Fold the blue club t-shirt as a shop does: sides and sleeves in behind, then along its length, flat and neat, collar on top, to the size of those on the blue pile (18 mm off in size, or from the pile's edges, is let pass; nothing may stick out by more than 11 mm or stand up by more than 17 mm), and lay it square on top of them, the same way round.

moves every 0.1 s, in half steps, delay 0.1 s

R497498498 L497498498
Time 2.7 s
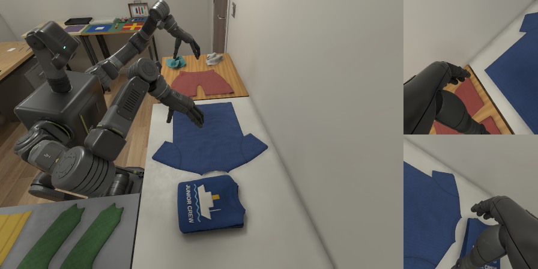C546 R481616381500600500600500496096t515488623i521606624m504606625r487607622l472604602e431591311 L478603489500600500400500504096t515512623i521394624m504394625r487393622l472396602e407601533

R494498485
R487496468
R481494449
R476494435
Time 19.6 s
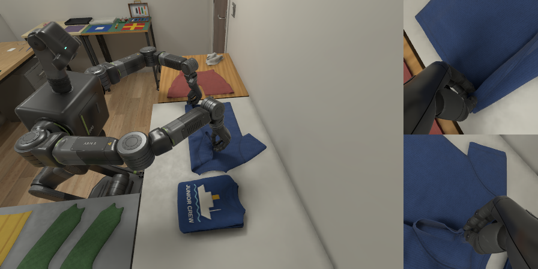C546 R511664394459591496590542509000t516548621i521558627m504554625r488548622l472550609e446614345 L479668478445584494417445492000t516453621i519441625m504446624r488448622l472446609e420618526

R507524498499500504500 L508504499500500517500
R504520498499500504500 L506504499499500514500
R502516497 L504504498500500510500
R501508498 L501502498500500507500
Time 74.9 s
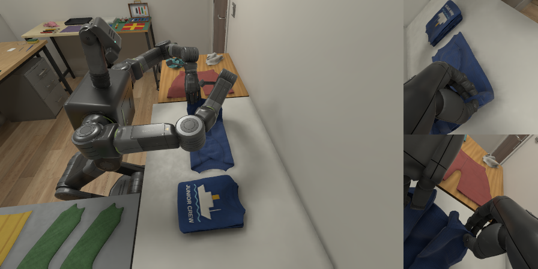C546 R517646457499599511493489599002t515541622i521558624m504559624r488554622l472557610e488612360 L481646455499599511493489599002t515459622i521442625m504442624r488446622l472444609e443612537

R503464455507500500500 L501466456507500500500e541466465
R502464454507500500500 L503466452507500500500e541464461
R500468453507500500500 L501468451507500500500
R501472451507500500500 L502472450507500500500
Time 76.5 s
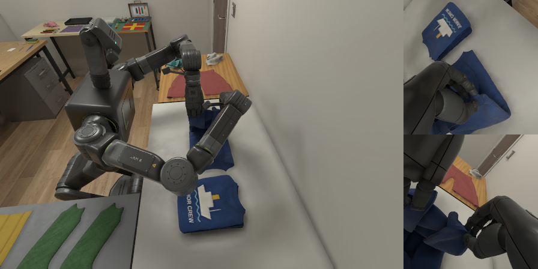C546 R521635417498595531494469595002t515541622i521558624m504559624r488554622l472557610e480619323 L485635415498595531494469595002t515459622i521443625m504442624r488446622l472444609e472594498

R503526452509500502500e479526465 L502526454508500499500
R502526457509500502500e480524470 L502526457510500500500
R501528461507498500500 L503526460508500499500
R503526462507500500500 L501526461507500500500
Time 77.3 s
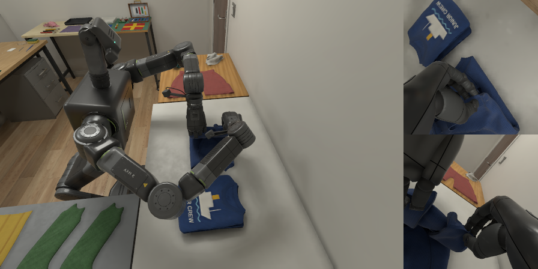C546 R523646400497591542494458590002t515541622i521558624m504559624r488554622l472557610e472629310 L487646398497591542494458590002t515459622i521443625m504442624r488446622l472444609e477595476

R502530474506500502500 L499530474506500499500
R501528476506500499500 L501528476506500499500
R499528477506500499500 L499528477504500501500
R500528480504500501500 L500528480504500501500
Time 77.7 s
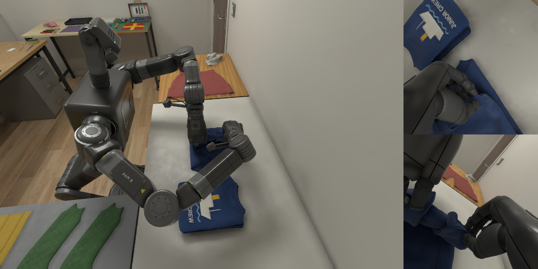C546 R523653394497589546494454588002t515541622i521558624m504559625r488554622l472557610e468635307 L487653392497589546494454588002t515459622i521443625m504442624r488446622l472444609e479598467

R500526483504500501500 L500528483504500501500
R499524484504500501500 L500526483
R499524484e490510493 L499524484503500500500
R499524484503500500500e492506494 L498522486503500500500
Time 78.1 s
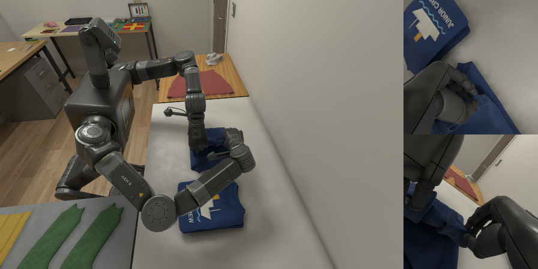C546 R524658391496587549494451587002t515541622i521558624m504559625r488554622l472557610e466638306 L488658389496587548494451587002t515459622i521443625m504442624r488446622l472444609e479601463

R500522487 L500520487
R500520487 L500520487
R500516490 L500518487e502526487
R500516490 L500516490e504530485
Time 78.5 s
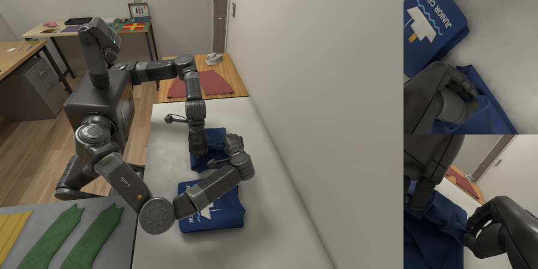C546 R524662388497586550494450586002t515541622i521558624m504559625r488554622l472557610e464639305 L488662386496587550494450586002t515459622i521443625m504442624r488446622l472444609e479603459

R499514492 L500514490
R499512492 L499512492
R499510492 L499512492
R499510494 L498510493
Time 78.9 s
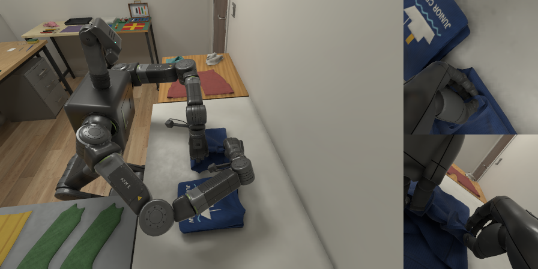C546 R524666386497586550494450586002t515541622i521558624m504559625r488554622l472557610e464641304 L488666383496587550494450587002t515459622i521443625m504442624r488446622l472444609e479607457

hold
R497500500
R497498500 L499498502
hold
hold
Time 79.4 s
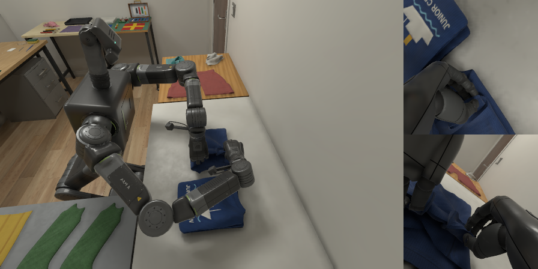C546 R524667385497586550494450586002t515541622i521558624m504559625r488554622l472557610e463641304 L488667382496587550494450587002t515459622i521443625m504442624r488446622l472444609e479608456

hold
hold
R496496505 L496498505
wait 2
R499498502
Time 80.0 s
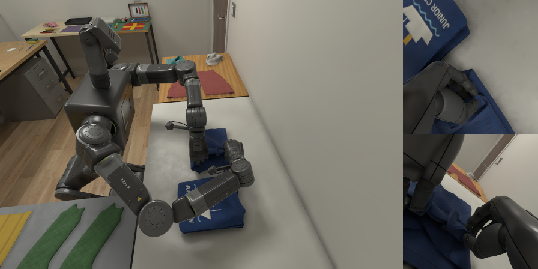C546 R524667385497587550494450586002t515541622i521558624m504559625r488554622l472557610e463641304 L488667383497587550494450587002t515459622i521443625m504442624r488446622l472444609e479608457

R499498502
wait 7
R498498499 L498500499
R498500496 L496500495
R497502490 L497502490
R497502490 L497502490
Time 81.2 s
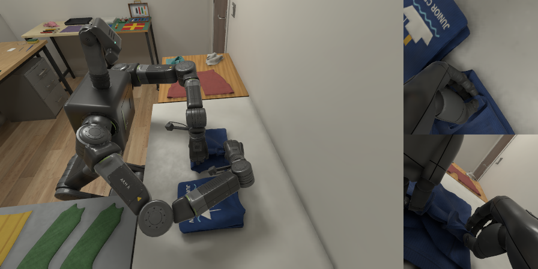C546 R524668385497587550494450586002t515541622i521558624m504559625r488554622l472557610e463641304 L488668382496587550494450587002t515459622i521443625m504442624r488446622l472444609e479609456

R497500490 L497502490
R498500493 L498500493
R496496495493500500500 L498498496496500499500
R497494498488500499500t501505499i500495499 L498494499488500499500
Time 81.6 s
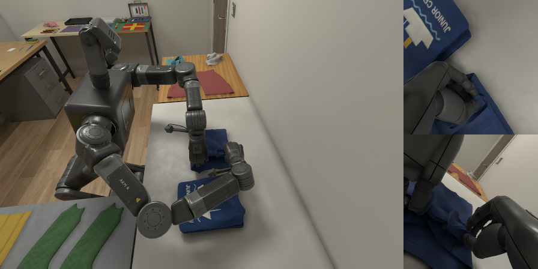C546 R524668382497587550494450586002t515541622i521558624m504559625r488554622l472557610e462642304 L488668380496587550494450587002t515459622i521443625m504442624r488446622l472444609e479609454

R497490500484500498500t501504499i500496499 L499492502484500498500t501495499i500504499m501502500r500499500l500499500
R497494500484500498500t501503499 L498492503483500500500t500503501i500499500m500499501r500495500l500495500
R497490500481500499500t501500500i500498499m500499500r500502500l500502500 L499494502483500500500t500508502i500496501m500497501r500493500l500493500
R497492500481500499500t500495501i500501500m500502500r500506500l500505500 L499494502481500499500t500508502r500494500l500494500
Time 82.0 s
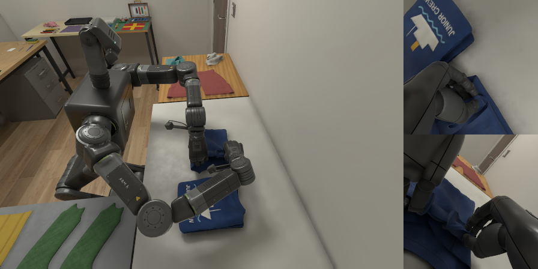C546 R524667382497592539494461592003t515540623i521558625m504558624r488555622l472557610e463638303 L488667379497592539494461592007t515463623i521441625m504440625r488441622l472439609e480611460

R496490502481500499500t500490502i500505501m500505501r500508500l500508500 L499492502481500499500t500508501i500495500m500496500r500495500l500495500
R495492504481500499500m500504501e510474503 L498492503481500499500t500503500i500498500m500498500r500498500l500498500
R494492505481500499500t500493501i500506501m500505501r500506500l500506500 L498494506481500499500t500504500i500497500m500497500r500497500l501497500
R496492505481500499500t500497500i500502500m500502500r500503500l500502500 L500494507480500497500t500502500
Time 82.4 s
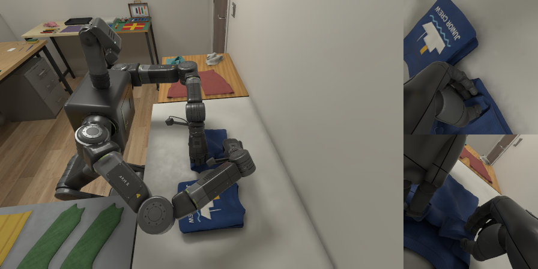C546 R523667381498596529493471596016t515531624i521562625m504563625r488562622l472565610e465635303 L488667379498596529494471595017t515469624i521437625m504437625r488437622l472435609e480613465

R495494506480500497500t500497500i500503500m500503500r500504500l500503500 L500494507478500499500t500503500i500497500m500497500r500497500l500497500
R494496508478500499500i500501500m500501500r500502500 L500494507478500499500
R493494512477500498500t500497500i500503500m500503500r500503500l500503500 L499496512478500499500t500503500i500497500m500497500r500497500l500497500
R493494512477500498500 L499498512477500498500e495520546
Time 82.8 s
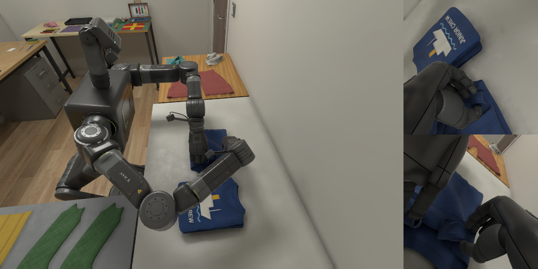C546 R523666382499599515493485599023t515528624i521565626m504566625r488567622l472568610e467630305 L488666379499599515493485599023t515472624i521434625m504434625r488434622l472432609e480616473

R492496514477500498500t500498500i500503500m500503500r500502500l500502500 L500498513477500498500t500502500i500498500m500498500r500498500l500498500
R492498514477500498500t500498500l500502500 L500498513477500498500t500502500i500498500m500498500r500498500l500498500
R492498514477500498500r500501500 L500498513477500498500
R492498514477500498500 L500500513477500498500
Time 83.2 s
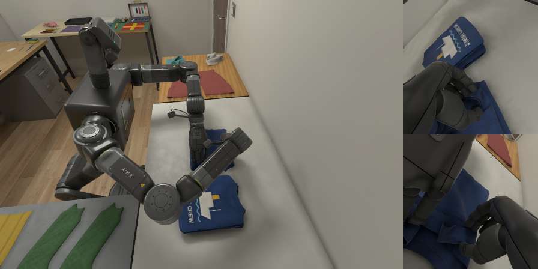C546 R522666384500600500493500600028t515525624i521569626m504569625r488569622l472571610e470626308 L489666381500600499493501600028t515475624i521431625m504431625r488431622l473429609e479620482

R493498512478500499500 L499502512478500499500
R493500510481500499500 L501502508481500499500
R495500504483500500500 L502502504483500500500
R494502498484500498500 L501504498486500499500
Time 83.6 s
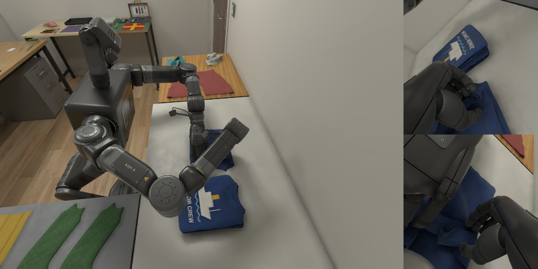C546 R521666385501599486494514599029t515525624i521569626m504569625r488569622l472571610e473623312 L489667382501599485493515599029t515475624i521431625m504431625r488430622l473429609e477627489

R498504493486500499500 L501504496486500499500
R497504490488500499500e505486506 L500504493488500499500
R497504490490500500500 L500502490490500500500
R498500489491500498500 L500500487491500498500
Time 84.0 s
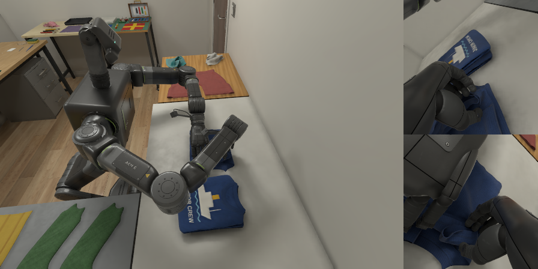C546 R521667383501597477494523597029t515525624i521569626m504569626r488569622l472571610e475621313 L490668381502597477493523597030t515475624i521431625m504431625r488430622l473429609e476631492

R498500486493500500500 L499500484493500500500
R497500483494500498500 L500500483493500500500
R499500482496500499500 L500500480
R500498480496500499500 L500500480496500499500
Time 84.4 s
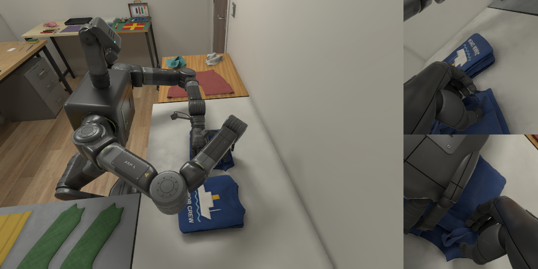C546 R521668380502596472494528596029t515525624i521569626m504569626r488569622l472571610e474620313 L490668377502596472493528596030t515476624i521431625m504431625r488430622l473429609e475634490

R499498477494500501500 L498498479494500498500
R499500477 L500498480i500501500m500501500
R499500477496500499500 L501498478496500499500
R499500477496500499500 L501500478496500499500
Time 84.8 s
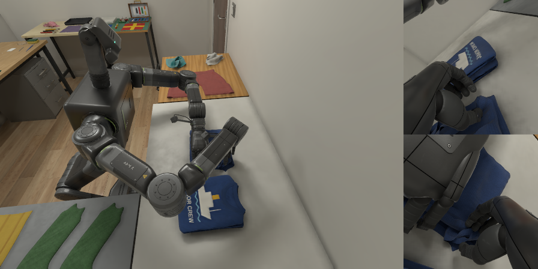C546 R521668375502595470494530595029t515525624i521569626m504569625r488569622l472571610e473620311 L491668373502595469494531595029t515476624i521431625m504431625r488430622l473429609e476635487

R498498479496500499500 L498500479496500499500
R500498480496500499500 L499498482t500499500r500501500l500501500
R500498483 L500498483497500500500
R499498484 L499498484e504498485
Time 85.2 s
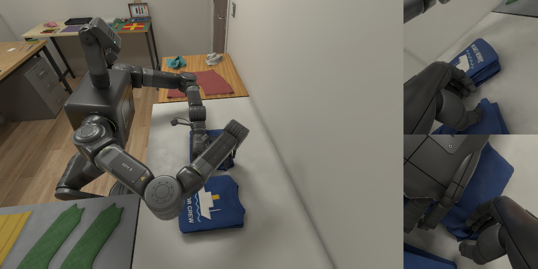C546 R521668371502594467494533594029t515525624i521569626m504569625r488569622l472571610e472619309 L491669368502594467494533594028t515475624i521432625m504431625r488431622l473429609e476637484

R500498487 L500498487e504498488
R498498489497500500500 L498498489498500499500e503498490
R499498492 L499498492
R499496494 L499496494
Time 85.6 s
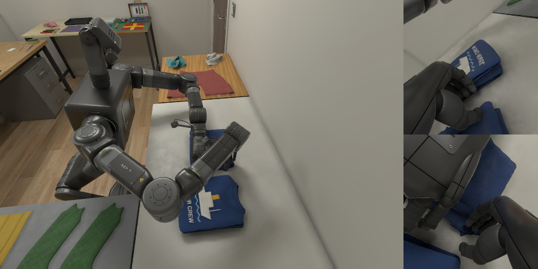C546 R521668368502594466494534594029t515525624i521569626m504569625r488569622l472571610e471620308 L491669365502594466494534594028t515475624i521432625m504431625r488431622l472429609e477637481

R498494496 L498494496
R498490496 L498490496
R498484499 L498484499
R498480499 L498480499
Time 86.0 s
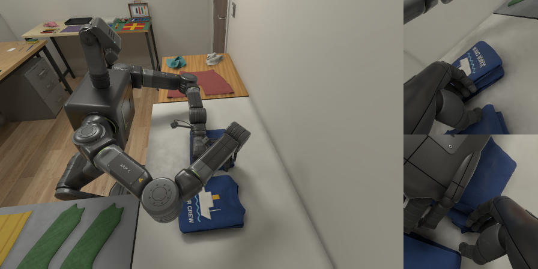C546 R521668367502594466494534594029t515525624i521569626m504569625r488569622l472571610e471619307 L491668364502594466494534594028t515475624i521432625m504431625r488431622l472429609e477636480

R498478499 L498478499
R498478499 L497478498
R498476499 L498478499
R498476499 L497476500
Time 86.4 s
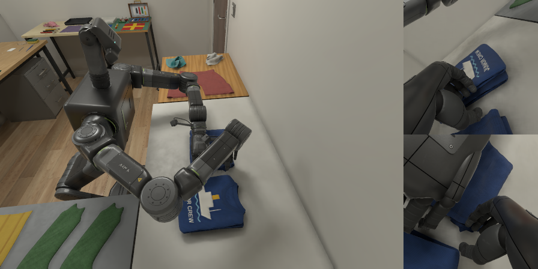C546 R522664366502594466494534594029t515525624i521569626m504569625r488569622l472571610e471618307 L491664364502594466494534594028t515475624i521432625m504431625r488431622l472429609e478634479

R497478500 L497476500
R499480502 L497480500
R498484503 L497486500
hold
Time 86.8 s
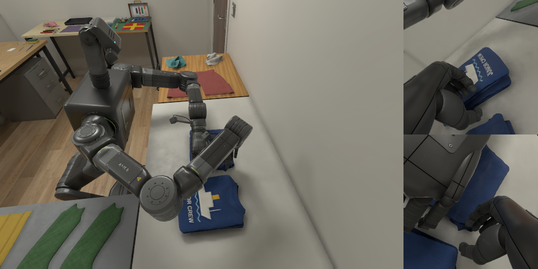C546 R522660366502594466494534594029t515525624i521569626m504569625r488569622l472571610e471616307 L491660363502594466494534594028t515475624i521432625m504431625r488431622l472429609e478632479

hold
hold
R499496512501500498500e504494505 L498496513l500499500
R499496524503500500500e507494510 L497494525t500501500i500499500m500499500r500499500
R499494539504500501500 L495494541503500500500
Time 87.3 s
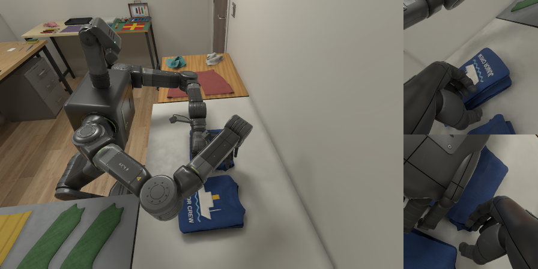C546 R522660366502594466494534594029t515525624i521569626m504569625r488569622l472571610e471616307 L491660364502594466494534594028t515475624i521432625m504431625r488431622l472429609e478632479

R497494548504500501500t500499500i500501500m500501500r500501500l500501500 L494494548504500501500l500499500
R498492556506500499500 L491492556504500501500
R498492563507500500500 L491492563504500501500t500501500i500499500r500499500
R498494570507500500500 L490494570507500500500e487486558
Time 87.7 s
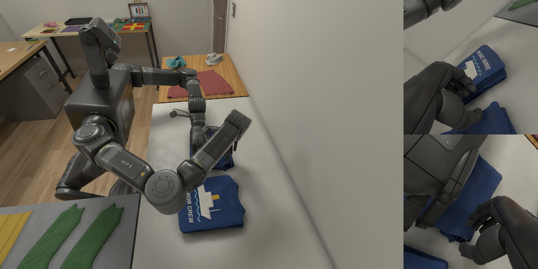C546 R522659375502595469494531595030t515524624i521569626m504570625r488570622l472572610e474615312 L490659372502595468494532594030t515476624i521431625m504431625r488430622l472428609e477631487

R498496573507500500500t500499500m500501500r500501500l500501500 L491496573507500500500m500499500l500499500e483484560
R498496576510500500500 L490498574507500500500
R497498578510500500500i500501500 L489498579507500500500t500501500
R498500580510500500500e523502547 L488500580507500500500
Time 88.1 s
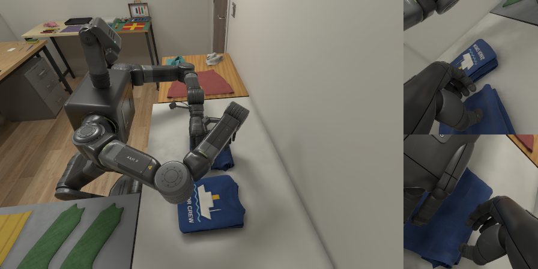C546 R522658389502597474493526596031t515524624i521570626m504570625r488571622l472573610e478616319 L489658386502596472494528596031t515476624i521430625m504430625r488429622l472427609e474629499

R498504580508500499500t500499500l501501500 L490502580507500500500i500499500m500499500r500499499l500499500
R499504579508500499500 L490506577507500500500
R498508573509500502500i500501500m500501500r500501500 L490508574506500502500t500501500r500499500
R498508570509500502500 L489510569506500502500
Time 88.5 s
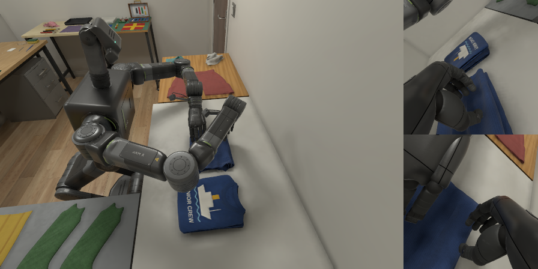C546 R522659405502598480493520598033t515523624i521571626m504571625r488571622l473573610e482617328 L487659402502597476493524597033t515477624i521429625m504429625r488429621l472427609e467628511

R498510563507500500500t500499500l500501500 L490510564506500502500i500499500m500499500r500499500l500499500e465496547
R497510558506500499500 L491510556507500500500e469494542
R499510549506500499500i500501500m500501500r500501500 L493510550t500501500e472496531
R497510540506500499500 L493510540504502501500
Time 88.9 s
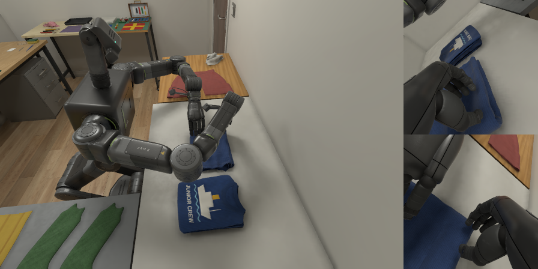C546 R522661418501599484493516599034t515522624i521572626m504572626r488572622l473574610e485619337 L486662415501598480493520598034t515478624i521428625m504428626r488428621l472426609e460628521

R499508529506500499500 L495508531
R498504516 L495504516503500500500
R499500504
hold
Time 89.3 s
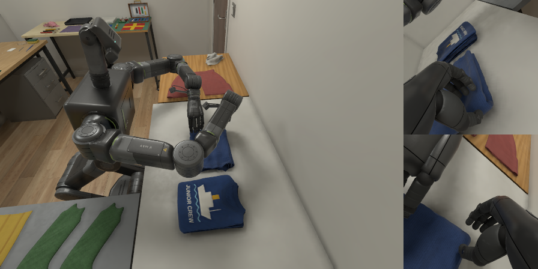C546 R522663425501599487493513599035t515522624i521572626m504572626r488573622l473574610e486621342 L485664422501598482493518598035t514478624i521428625m504428626r488428621l472426609e456628526

hold
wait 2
R498498496 L500498497
hold
hold
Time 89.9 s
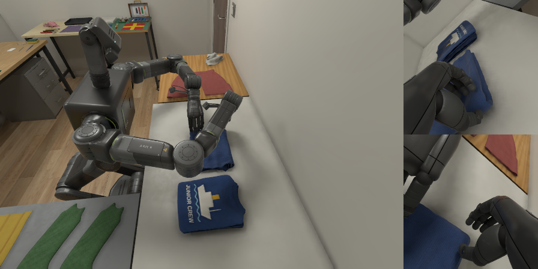C546 R522663425501599488493512599035t515522624i521572626m504572626r488573622l473574610e486621341 L485664422501598482493518598035t514478624i521428625m504428626r488428621l472426609e456628525

L498498496
hold
hold
R498502499 L500502500
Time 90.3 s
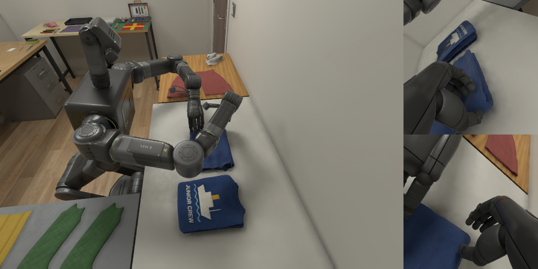C546 R522663424501599488493512599035t515522624i521572626m504572626r488573622l473574610e486621341 L485664421501598482493518598035t514478624i521428625m504428626r488428621l472426609e456628525

R498506499 L500506500
R498512499 L501512498
R498516499 L501516498
R497520498 L501520498
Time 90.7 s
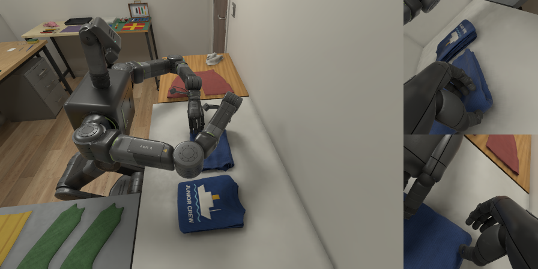C546 R522665424501599488493512599035t515522624i521572626m504572626r488573622l473574610e486622341 L485665421501598482493518598035t514478624i521428625m504428626r488428621l472426609e456629525

R497522498e500506500 L501522498
R496522499 L501522498
R497522500 L501522498
R498522499 L501522498
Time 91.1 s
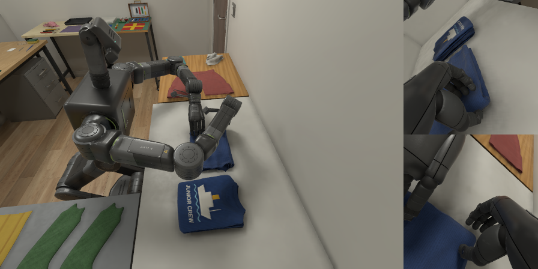C546 R522670424501599488493512599035t515522624i521572626m504572626r488573622l473574610e486623341 L486670421501598482493518598035t514478624i521428625m504428626r488428621l472426609e456631525

R498518499 L500520497
R498514499 L498516499
R498510499 L498510499
R498506499t501499500 L497506500
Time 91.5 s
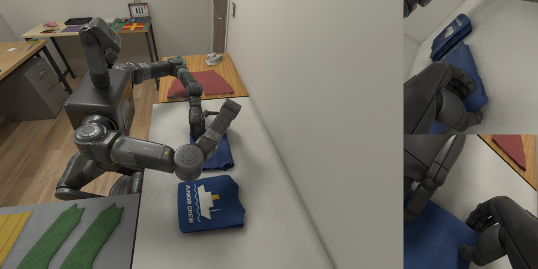C546 R522674424501599488493512599035t514522624i521572626m504572626r488573622l473574610e485626341 L486674421501598482493518598035t515478624i521428625m504428625r488428621l472426609e456633525

Li499500500
L498504499
Lt501501501
Lm501499500
hold
Rt501499501 L498504499499500502500t501502500
